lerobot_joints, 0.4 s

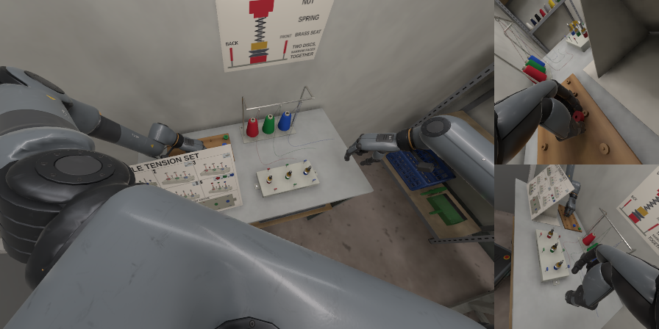R joints 35 68 -42 104 102 -62 -52, 531 -229 222, -1 0 -100, 15 99 -1, 21, tips 17 20 123, 26 72 125, 6 44 75, -13 40 67. L joints 49 81 -117 88 24 26 30, 409 395 29, 1 0 -100, -52 86 0, 18, tips 17 -29 123, 25 -65 125, 6 -64 124, -13 -40 62. Torso joints 857. Base. Head 22 62. Camera 110 24 742, 44 17 -88, 37 -93 0
{"right_j1.pos": 34.7, "right_j2.pos": 68.4, "right_j3.pos": -41.5, "right_j4.pos": 103.6, "right_j5.pos": 102.0, "right_j6.pos": -62.1, "right_j7.pos": -52.4, "right_grip.pos": 22, "right_thumb_x.pos": 16.9, "right_thumb_y.pos": 20.3, "right_thumb_z.pos": 123.4, "right_index_x.pos": 25.8, "right_index_y.pos": 71.7, "right_index_z.pos": 124.9, "right_middle_x.pos": 5.6, "right_middle_y.pos": 43.8, "right_middle_z.pos": 75.3, "right_ring_x.pos": -13.1, "right_ring_y.pos": 40.2, "right_ring_z.pos": 67.1, "left_j1.pos": 48.7, "left_j2.pos": 81.0, "left_j3.pos": -116.5, "left_j4.pos": 88.3, "left_j5.pos": 24.2, "left_j6.pos": 25.8, "left_j7.pos": 30.0, "left_grip.pos": 19, "left_thumb_x.pos": 16.6, "left_thumb_y.pos": -29.4, "left_thumb_z.pos": 123.4, "left_index_x.pos": 25.1, "left_index_y.pos": -64.8, "left_index_z.pos": 124.7, "left_middle_x.pos": 5.6, "left_middle_y.pos": -63.6, "left_middle_z.pos": 124.2, "left_ring_x.pos": -13.2, "left_ring_y.pos": -40.0, "left_ring_z.pos": 61.5, "t1.pos": 856.6, "forward.pos": 0.0, "left.pos": 0.0, "turn_left.pos": 0.0, "pan.pos": 21.7, "tilt.pos": 62.0}

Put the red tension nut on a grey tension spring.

{"right_j1.pos": 34.6, "right_j2.pos": 68.5, "right_j3.pos": -41.5, "right_j4.pos": 103.7, "right_j5.pos": 102.0, "right_j6.pos": -62.1, "right_j7.pos": -52.4, "right_grip.pos": 22, "right_thumb_x.pos": 17.0, "right_thumb_y.pos": 20.4, "right_thumb_z.pos": 123.4, "right_index_x.pos": 25.7, "right_index_y.pos": 71.8, "right_index_z.pos": 124.9, "right_middle_x.pos": 5.6, "right_middle_y.pos": 43.9, "right_middle_z.pos": 75.5, "right_ring_x.pos": -13.1, "right_ring_y.pos": 40.3, "right_ring_z.pos": 67.3, "left_j1.pos": 50.8, "left_j2.pos": 82.9, "left_j3.pos": -117.7, "left_j4.pos": 90.2, "left_j5.pos": 22.4, "left_j6.pos": 25.8, "left_j7.pos": 32.0, "left_grip.pos": 3, "left_thumb_x.pos": 17.6, "left_thumb_y.pos": -39.4, "left_thumb_z.pos": 120.5, "left_index_x.pos": 24.1, "left_index_y.pos": -58.6, "left_index_z.pos": 123.0, "left_middle_x.pos": 5.6, "left_middle_y.pos": -59.6, "left_middle_z.pos": 122.6, "left_ring_x.pos": -13.2, "left_ring_y.pos": -40.5, "left_ring_z.pos": 58.1, "t1.pos": 856.7, "forward.pos": 0.0, "left.pos": 0.1, "turn_left.pos": 0.0, "pan.pos": 21.7, "tilt.pos": 62.0}
